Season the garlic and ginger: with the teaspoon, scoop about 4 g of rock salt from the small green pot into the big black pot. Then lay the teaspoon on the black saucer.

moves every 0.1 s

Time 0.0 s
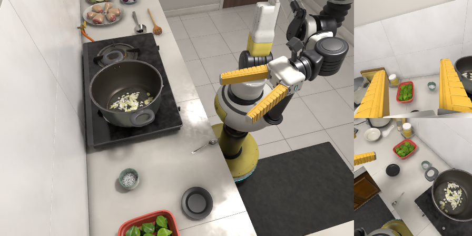C555 R537607340409523466466504594111e589583473

R500500500500500500460
R494503498499503498460
R484508495498509494460
R472515492496515490500
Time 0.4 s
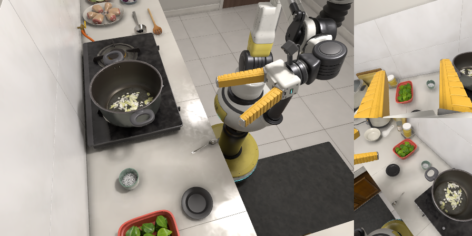C555 R533609338408527473474507596111e590582469

R464521491494519487500
R457528492492523485460
R454534492491526484460
R453541494489527484460
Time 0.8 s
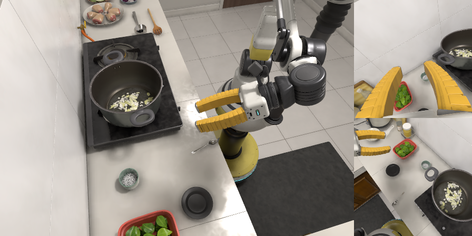C555 R515622335411545500510521597040e590580447

R455546497488526486460
R460551503485526488473
R468555505482524489500
R483557512480521491500
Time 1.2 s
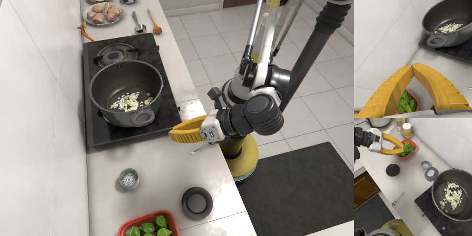C555 R499644336423561517547536580000e584582429

R498559520478519492500
R510558524477518491500
R516558526477518488500
R519554527479519485500
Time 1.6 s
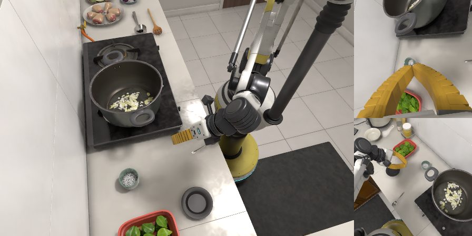C555 R503668346437576514571550551000e584582431

R521551526480521484500
R522544524482521484500
R521538521483521484500
R519532518485520485500
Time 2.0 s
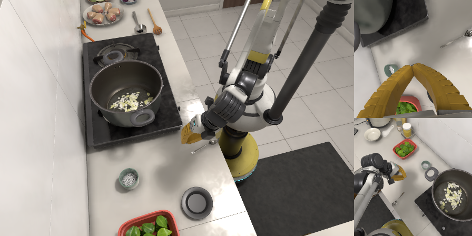C555 R511685355456589509589542518000e585581436

R516525513488518487500
R514520510491516488500
R511513508493512491500
R507508505495508494500
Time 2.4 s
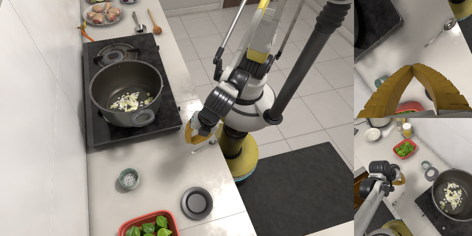C555 R517694360473596503596527490000e585581438

R503503502
hold
hold
hold
R500503500
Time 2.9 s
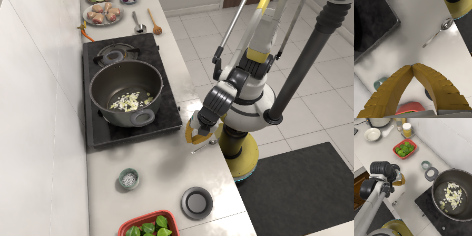C555 R517694360474597503596526489000e585581438

R500509500e500509500
R500518500e500518500
R500524500e499523499
R500526500e498522497
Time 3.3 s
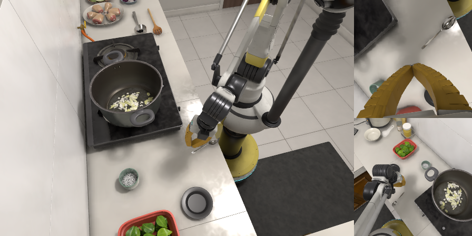C555 R517702360474597503596526489000e584587438

R500524500e499521499
R500521500e500521500
R500518500e501520501
R500515500e502521503
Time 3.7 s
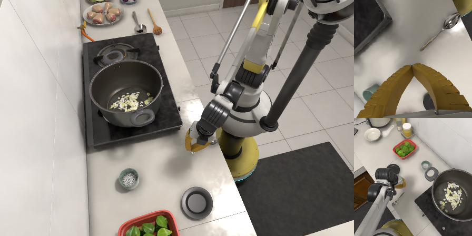C555 R517711360474597503596526489000e584595437

Re502513503
R500502501
hold
hold
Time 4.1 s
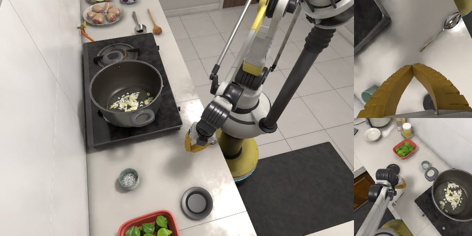C555 R517712360474597503596526489000e585599439

hold
R502513507
R504525515
R505530518
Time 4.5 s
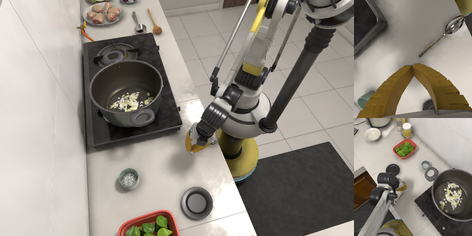C555 R518719364474597503596526489000e584599438

R505529517
R503526511
R501521504
R501516500
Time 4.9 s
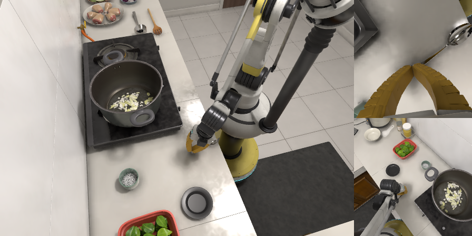C555 R519729368474597503596526489000e581599433

R501512500
R500508500
R500506499
R500504494500495500500
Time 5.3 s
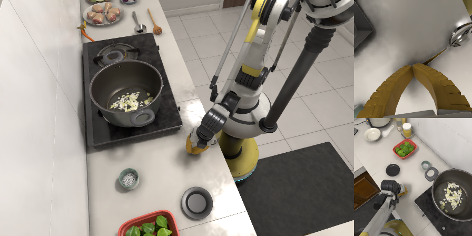C555 R520732368474597503596526489000e579600430

R501504487500488500500
R502504477500478500500
R504504471500471500500
R509503467500464500500
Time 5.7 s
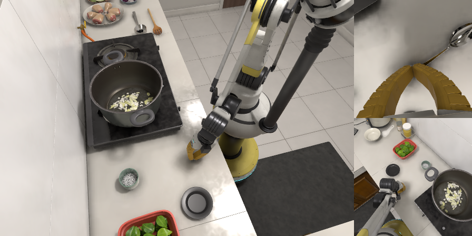C555 R521732358475597495594526521000e578601428

R513503467500460500500
R517503470499458500500
R519503475499459500500
R522503481499459500500
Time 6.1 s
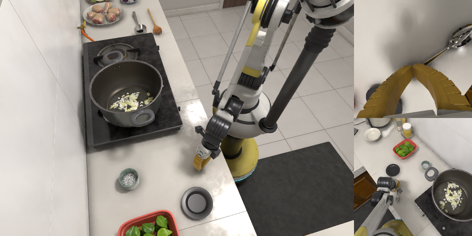C555 R528732348482597483567525570000e579601427

R523504486499458500500
R523503493499458499500
R523503499499459499500
R522503505499458499500
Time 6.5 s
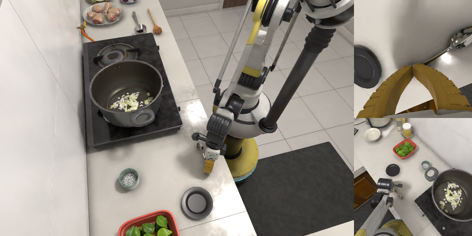C555 R537732346495597475516525595000e580600429

R520503510499457499500
R516504515499459499500
R513504519500460499500
R509503521500463500500
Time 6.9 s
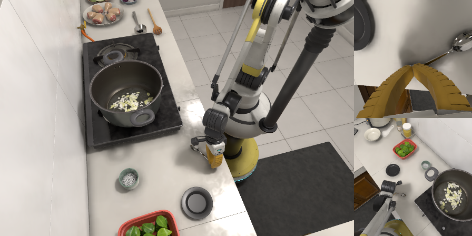C555 R543732352510597476461526589000e580600431

R504503520500468500500
R501503516500477499500
R500503512500484499500
R500499506500491499500
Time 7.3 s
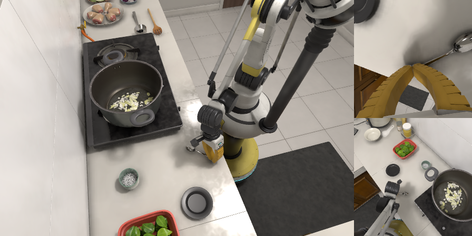C555 R544732358517597480437526573000e579600433

R500494503501497500500
R498486500501500501500
R497478499501502504500
R490473498504507513500
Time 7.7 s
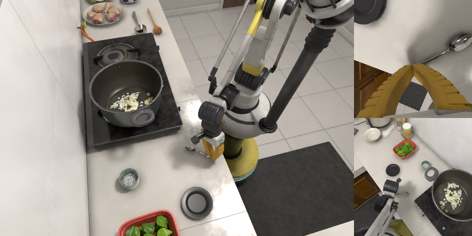C555 R543726358514597481436524573000e583599437

R483473499506513524522
R478477499506515533500
R476482500506516538500
R477486501505518540500
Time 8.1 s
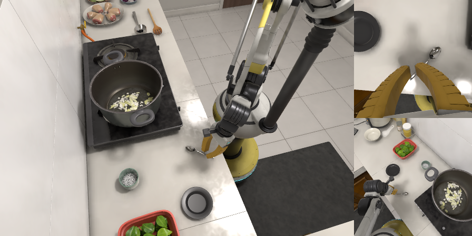C555 R534716358464593493452489587022e590598446

R480488504504521540500
R486495507499528536500
R491503508493533530500
R495511508488533524500
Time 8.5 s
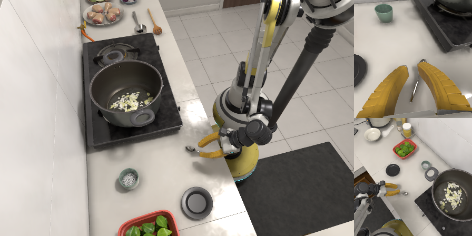C555 R528715361427567512499481598023e587600430

R499517508486529518500
R500521506488522512500
R501522504492515508500
R501520502496508504500
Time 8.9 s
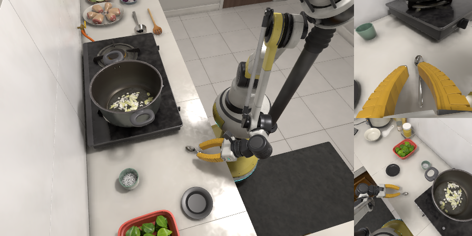C555 R528722363422558522526498597023e586606409

R501517501498504502500
R500509501
hold
R500500501
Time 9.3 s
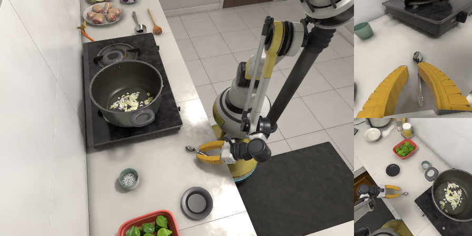C555 R528727363421557524529500596023e586609403

hold
hold
R501500502500503499500
R501500505500505499491
R501502506500506500500
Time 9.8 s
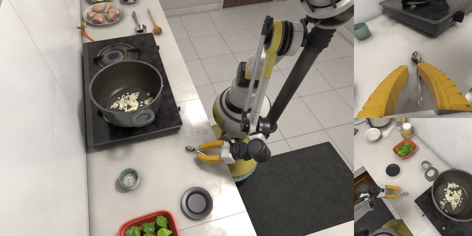C555 R528727364423558527533500595023e585609403

R502504505500506500500
R502504504500505499500
R500503503500503499500
R498503502
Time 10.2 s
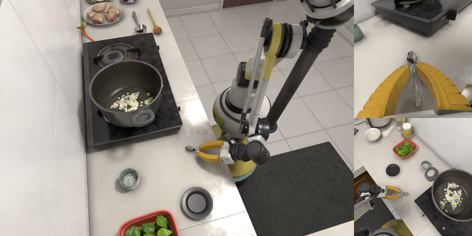C555 R529728366425558532539500592014e585610402

R498503501
R498503501
R498502501
R498502500
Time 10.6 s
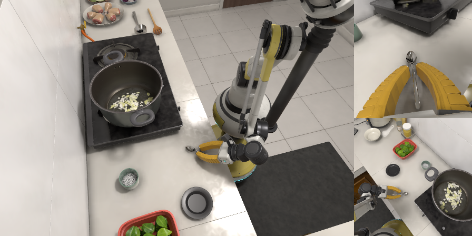C555 R528729366425558532539500592014e584611400

R499502501
R499502501
R498503501
R498503501
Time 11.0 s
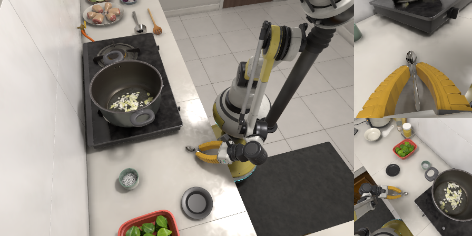C555 R528730367425558532539500592014e584611400

R500500500
hold
hold
hold
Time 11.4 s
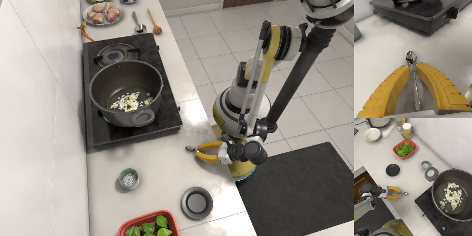C555 R528730367425558532539500592014e584611400

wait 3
R500500500500500500493
R500500500500500500493
R500500500500500500493
hold
R500500500500500500490
hold
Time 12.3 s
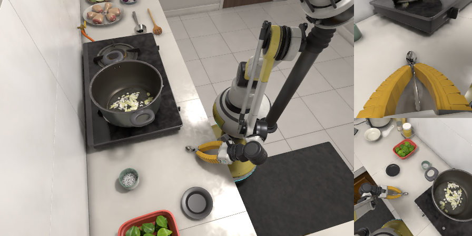C555 R528730367425558532539500592004e584611400

hold
hold
R499500500
R499498500
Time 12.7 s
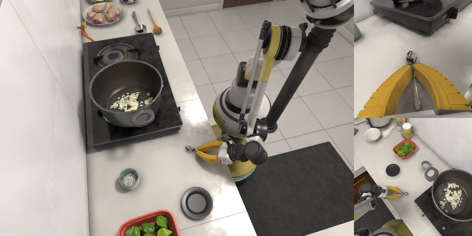C555 R528730366425558532539500592003e584611400

R500495500
R500489500
R500486500
R500490501
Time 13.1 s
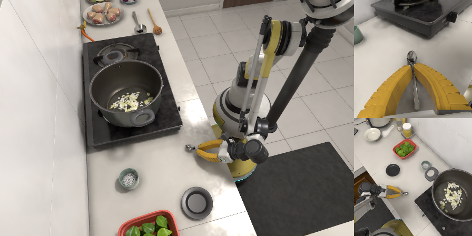C555 R528727366425558532539500592003e584609404

hold
R500499500
hold
R500498500
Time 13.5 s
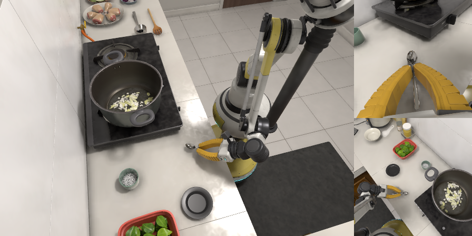C555 R528725367425558532539500592003e585608405

R499490499
R498480497501500500500
R494470495503499498500
R489464492505498497500
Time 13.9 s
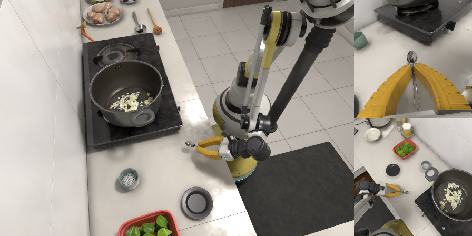C555 R527717365426559533539498592003e585605412

R479462488508497494500
R470462483510496492500
R461465479511495489500
R455469477510494488500
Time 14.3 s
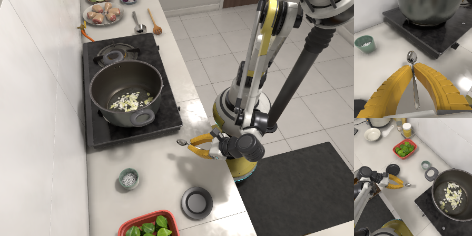C555 R518704360431562537535483592003e583602420

R451476475507494486500
R448481474503494484500
R447487474499494482500
R446490473496493480500
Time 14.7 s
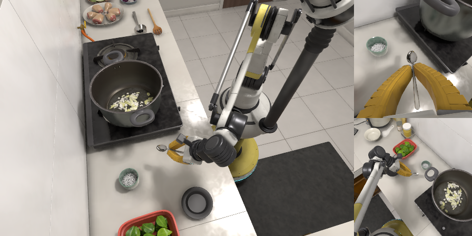C555 R495693348447576538520468593003e574605415

R450498474491492478500
R455503476487492476500
R462508480484492476500
R471511482483493478500
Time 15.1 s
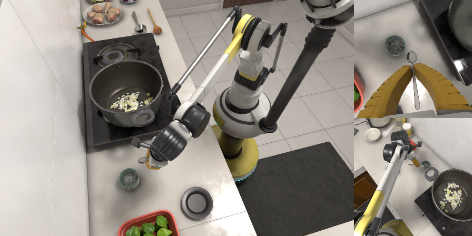C555 R477694338473594522501478597003e561611410

R479512486483495483500
R483514489485496487500
R489516493489497492500
R495515496494498496500
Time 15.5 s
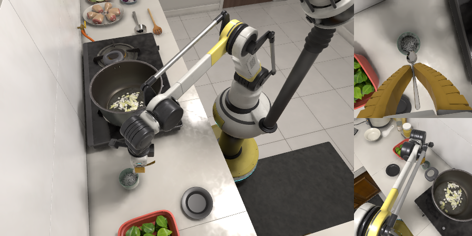C555 R470698334491600503493496600003e552615410

R499509498
R499503499
hold
hold
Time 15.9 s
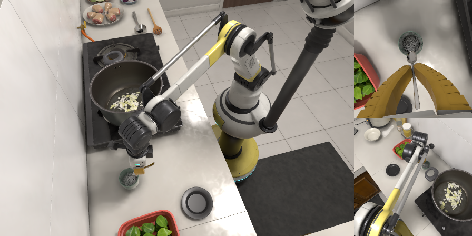C555 R469702333493600500492500600003e551615409

R493505500500501492500
R487510500501501485500
R483517499501500482500
R487519499501500485500
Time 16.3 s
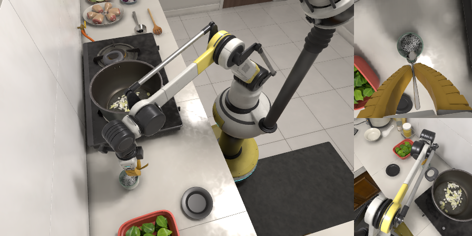C555 R465705333509600501493500600003e542624405

R492521500500500490500
R496522500500500495500
R500519500
R500515500
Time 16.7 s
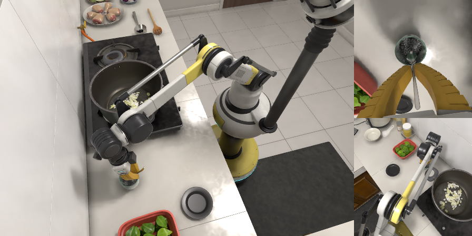C555 R463714333519598501493500600003e535632402

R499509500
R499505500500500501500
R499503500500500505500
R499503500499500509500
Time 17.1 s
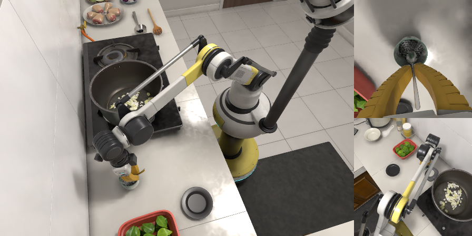C555 R463717333518598501493500600003e535631402

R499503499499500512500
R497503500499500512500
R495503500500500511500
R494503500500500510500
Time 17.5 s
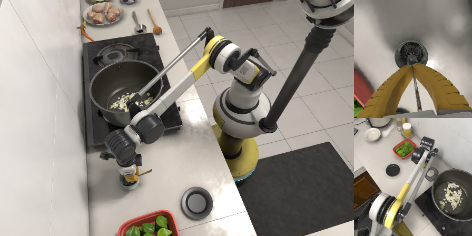C555 R461718333500600500493500600000e541625404

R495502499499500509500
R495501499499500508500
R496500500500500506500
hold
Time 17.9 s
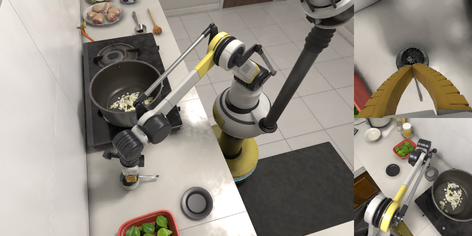C555 R459719332489599499493500600000e544623404

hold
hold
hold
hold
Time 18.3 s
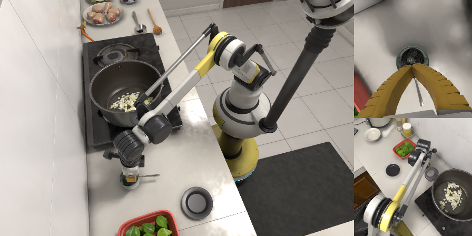C555 R459719332489599499493500600000e544623404

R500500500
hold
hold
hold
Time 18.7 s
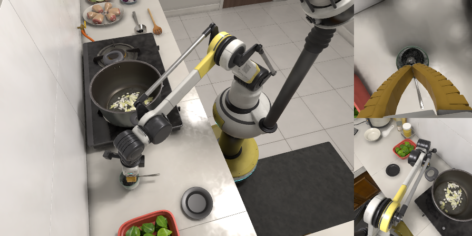C555 R459719332489599499493500600000e544623404

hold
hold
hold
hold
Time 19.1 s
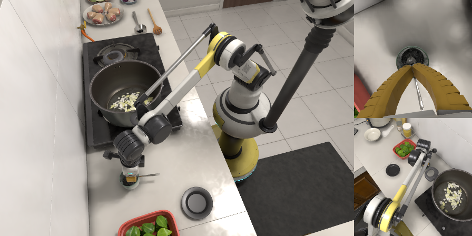C555 R459719332489599499493500600000e544623404

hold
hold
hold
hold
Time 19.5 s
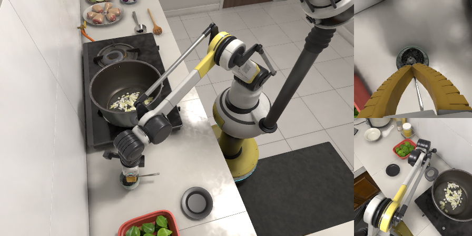C555 R459719332489599499493500600000e544623404

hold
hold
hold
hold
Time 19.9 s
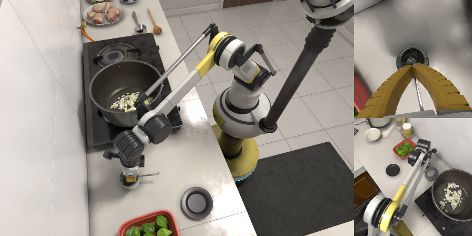C555 R459719332489599499493500600000e544623404

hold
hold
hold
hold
